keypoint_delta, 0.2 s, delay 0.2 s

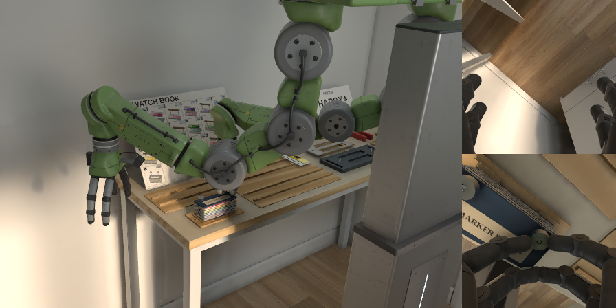R 22 657 1254, 7 100 -2, 22 0 97, 14, tips 18 -14 130, 18 16 130, -18 5 129, -18 -6 129. L -274 568 998, 0 100 0, -15 0 -99, 126, tips 18 72 147, 18 -72 147, -18 -71 147, -18 71 147. Base. Camera 711, 2 39 92, 100 -4 0

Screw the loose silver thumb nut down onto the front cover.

R495500493482501512503501467t500509496i500487494m500489494r500511494 L500500500500500500500500500t500500500i500500500m500500500r500500500 B500500500
